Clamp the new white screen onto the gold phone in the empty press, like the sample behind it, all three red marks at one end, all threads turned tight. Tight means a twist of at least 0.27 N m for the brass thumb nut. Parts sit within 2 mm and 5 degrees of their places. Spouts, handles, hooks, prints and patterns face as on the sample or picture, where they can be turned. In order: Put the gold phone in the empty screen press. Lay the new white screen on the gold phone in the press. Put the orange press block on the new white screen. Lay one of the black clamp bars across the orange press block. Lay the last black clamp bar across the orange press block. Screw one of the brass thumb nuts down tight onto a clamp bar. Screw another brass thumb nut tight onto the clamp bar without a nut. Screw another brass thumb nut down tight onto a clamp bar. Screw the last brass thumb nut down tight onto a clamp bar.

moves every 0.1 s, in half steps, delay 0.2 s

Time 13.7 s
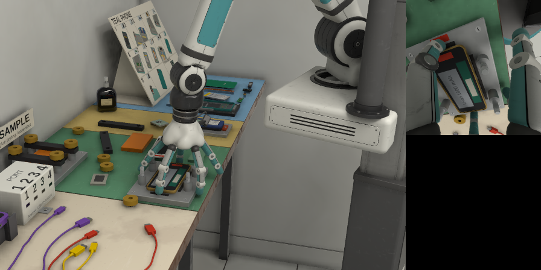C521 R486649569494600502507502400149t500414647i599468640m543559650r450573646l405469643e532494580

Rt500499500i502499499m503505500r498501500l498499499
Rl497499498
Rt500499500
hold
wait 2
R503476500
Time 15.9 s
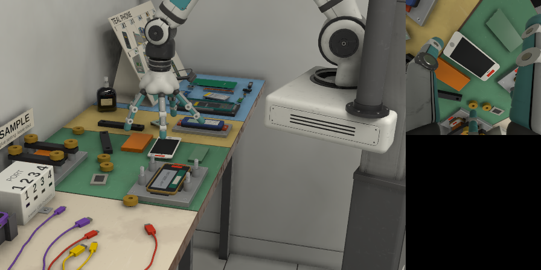C521 R467637624498600500457499410158t500410646i612463629m553572647r447573647l389464631e531495607

R503526500
R503506500
R503498500
hold
R502500499
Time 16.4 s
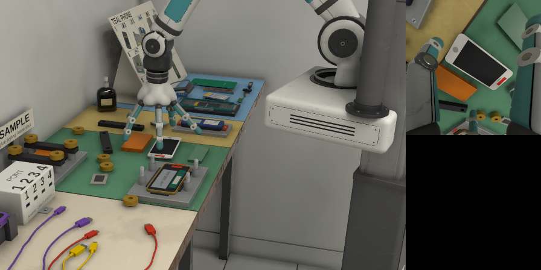C521 R467643626498600500456500410158t500410646i612463629m553572647r447573647l389464630e527499609

R502512499
R500526500
R501530502
R503526500
R503522500
R503518500
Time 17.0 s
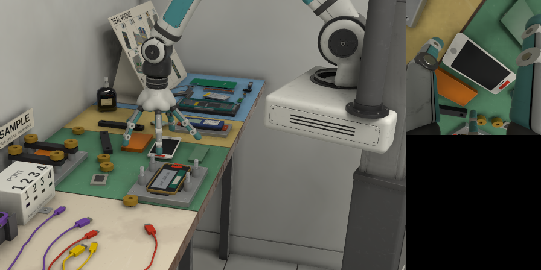C521 R466649626498600500456500410158t500410646i612463629m553572647r447573647l389464630e523502610

R503510500
hold
hold
hold
Rt500504500m498497500r502497500l499500499
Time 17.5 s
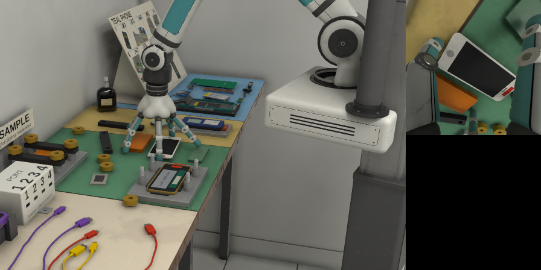C521 R467652626498600500456500410158t500410646i612463629m553572647r447572647l389464630e521504610

Rt500506500m496494500r505495500
Rm497496500r506492499
Rt500504500m497497499r502498499
Rt500499500m501501500r502498499
Rt500502501m498497501r500500501
Rt500506503i498501502m496493503r503496502l500500499
Rt500511503i494502505m494491503r504494502l504501503
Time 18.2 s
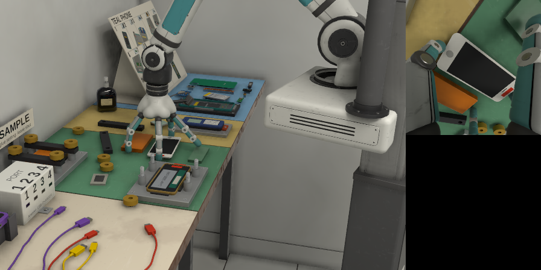C521 R467652626498600500456500410152t500414646i612463629m550570646r452566647l390464632e521504610

Rt500510502i494502505l506502505
R502500499i494502505m495491502l505502504
Rt500507501i494502505l503501502
Ri494502505m496489502l502501501
Ri494502504
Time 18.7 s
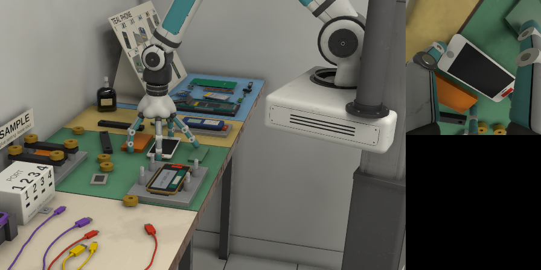C521 R467652625498600501456500410145t500418647i606465635m548570646r456560649l399467639e521504610

Ri494502504
hold
Ri494502503l499499499
hold
hold
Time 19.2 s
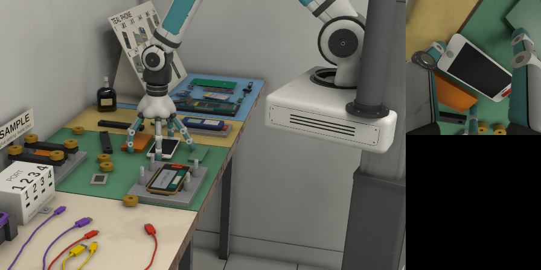C521 R466652625498600501456500410145t500417647i597468641m548569646r456560649l402468641e521504610

R503478500t500507502i495502502m497491503
R503456500t500506501m497492502r499501499
R501442502t500505501i498501501l496499498
R503440500500504500500i501500500m497492502r499502500
R504438495500512500500i503499499l494499496
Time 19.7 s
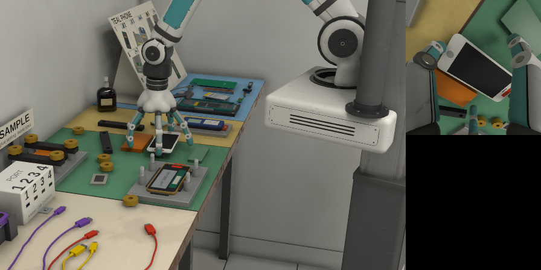C521 R467645625498600501456500410146t500417647i590471644m549569646r456560648l404468643e526500609

R508442487500522500500i503499499m498493502r499501500
R513458470500550500500t500505501i503499498l499500499
R517476455500576500500l499499499
R518488447500586500500t500504501i502499499
R521494447498588501500i502499499l501500500
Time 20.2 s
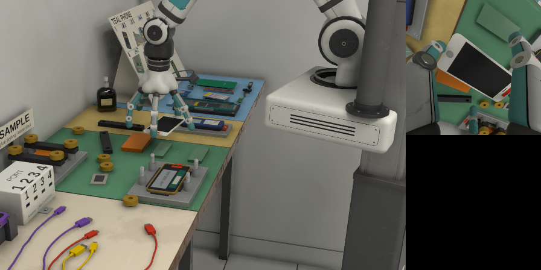C521 R469633619498600502427500432147t500417647i594470642m550569646r455562648l399468639e534492604

R521498447498590501500i502499499m496493502
R521498447499590498500
R520498446499590498500r500501500l503501502
R518498447498590501500
R521498447498590501500
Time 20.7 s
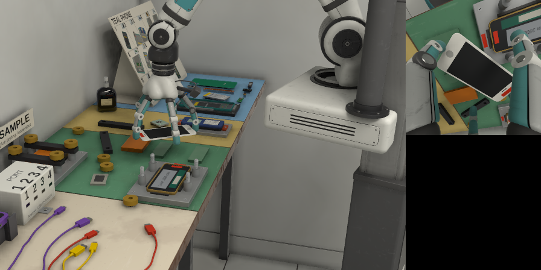C521 R473632605500600502400500507147t500416647i596469641m549569646r455562648l401468639e537490597

R521498447500592500500
R522498446500592500500
R521498445497592500500
R521498445497594500500
R521498445500594500500
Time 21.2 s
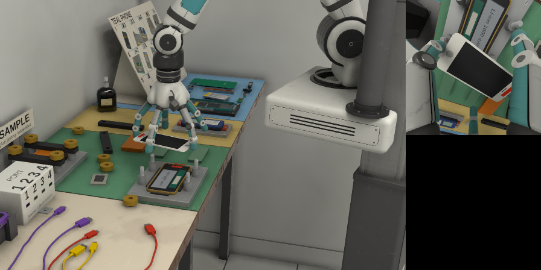C521 R478632590501600502439500580148t500416646i597468641m549568646r455563648l403468641e540488591

R522498446500594500500
R521498445498594501500
R521506447498590501500
R520518450497586500500
R515534464497564500500
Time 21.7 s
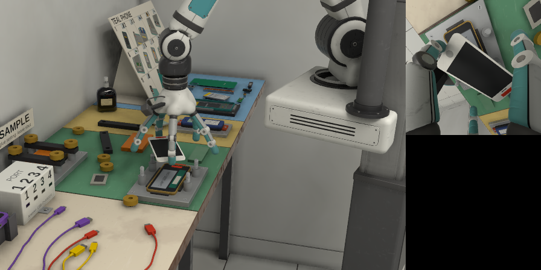C521 R483633575502600500521500598148t500416646i597468641m549568646r455563648l403468641e542488586

R509544481500536500500
R505548494500514500500
R502544499
R503530500m498494502
hold
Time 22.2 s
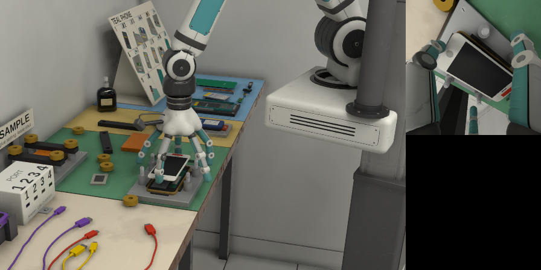C521 R485644569502600499551500586148t500416646i597468641m549568646r455563648l403468641e533493582

hold
hold
R501504502
R500508500501502502500
R502510499
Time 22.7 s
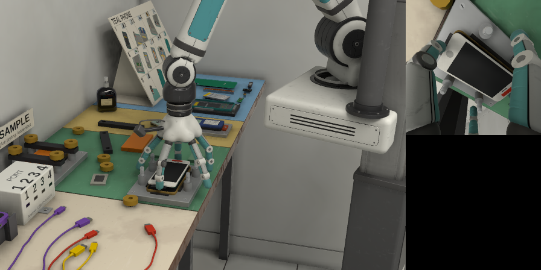C521 R485646569502600499551500586148t500416647i597468641m550569647r455563648l403468641e532494582

R503508500
hold
hold
hold
R503500500t500503501m498495501
Rt500501500m499498500
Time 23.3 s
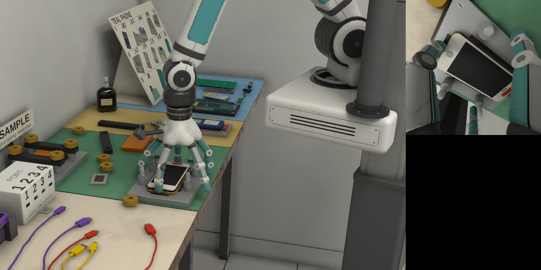C521 R485648569501600499552500586148t500416646i597468641m550569647r455563648l403468641e531495581

Rt500499500m500501500
Rr499501500
Rt500499500m501501500
Rr499502500
Rt500498500m502502500r498503500
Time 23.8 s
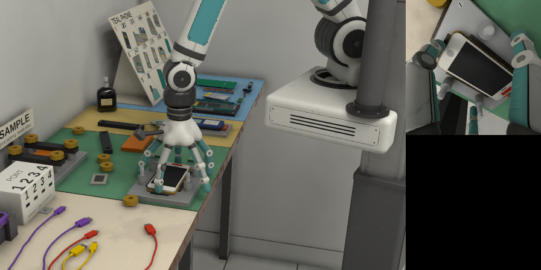C521 R485648569501600499551500586151t500414646i597468641m550570646r454563648l403468641e531495581

Rr498503500
Rt500499501m502502501
Rt500499501i507498496r497504500l494498496
Rt500499500i511497492r496505499l489497492
Rt500499500i512496491r496505499l488496491
Rt500499500i509497492l490497492
Rt500499500i507498495
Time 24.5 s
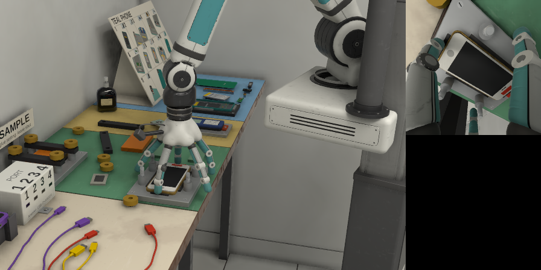C521 R485648569501600499552500586158t500411647i604466637m553573647r449570647l396466637e531495581

Rl496499497
Ri503499498
hold
R503494500t500502500m499498500r501499500l499500499
R503474500t500505500m497496500r503496500
R501450502500498500500t500508500m495493500r505493500
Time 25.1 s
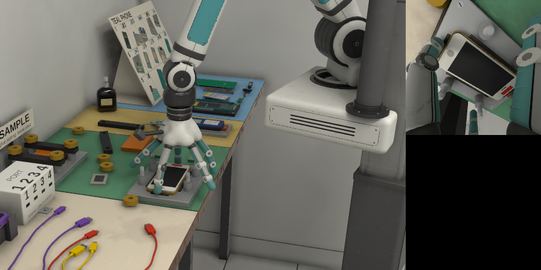C521 R485648569501600499552500586158t500410647i613463629m553573647r447573647l388464630e531495581

R498434511500494500500t500510500m494492500r506492500
R493432525500486500500t500510499m494492499r506492499
R478450558500464500500t500508499m494492499r506492499
R462472590500442500500t500506500m494492500r506491500
R454490609500430500500t500505500m494492500r506491500
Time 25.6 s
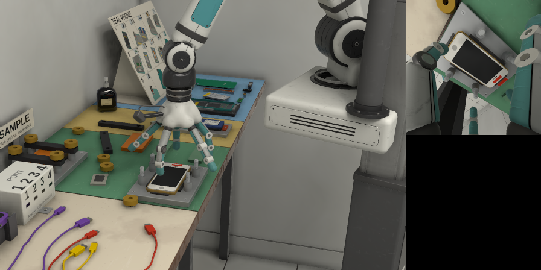C521 R484634573501600499544500590137t500424647i612464630m545562647r455562647l387464629e541488586

R451496616501428502500t500506500m494491500r507491500
R451500618501424502500t500507500m493491500r507490500
R450498621501422502500t500508500m493491500r507490500
R450498621501422502500t500508500m493491500r507490500
R450498621501422502500t500508500m493490500r507490500
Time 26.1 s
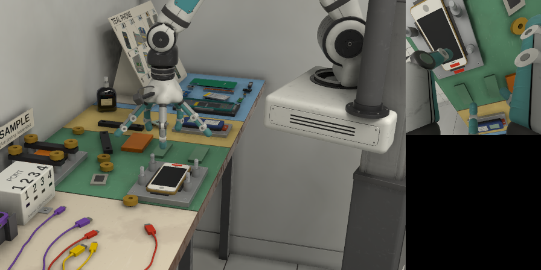C521 R471632603501600499480501598109t500433646i612464630m536550647r465549647l387464629e534492599

R452498620501422502500t500508500m494491500r503496500
R452502617501424502500t500508500m497496500r503496500
R461518596501438502500t500509500m498497500r502497500
R473538567501456502500t500510500
R486548535501474502500t500502500i499500500m497496499r502497499l502500501
